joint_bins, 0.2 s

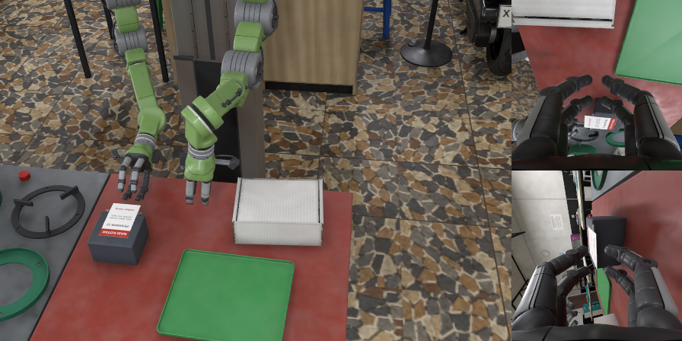R joints -31 -21 5 91 -84 -29 -74, 509 -69 83, 97 8 -22, -22 -2 -98, 24, tips 18 -20 147, 18 20 147, -18 20 147, -18 -20 147. L joints -2 6 45 58 134 141 -40, 552 149 155, 0 -14 -99, 98 17 -3, 13, tips 18 14 147, 18 -14 146, -18 -14 147, -18 14 146. Torso joints 845. Base. Camera 1512 566 1179, -71 -20 -68, -23 97 -4

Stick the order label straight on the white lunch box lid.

127 132 124 124 117 126 141 48 128 128 128 128 128 128 128 128 128 128 128 128 128 127 128 128 128 128 128 26 128 128 128 128 128 128 128 128 128 128 128 128 128 128 128 128
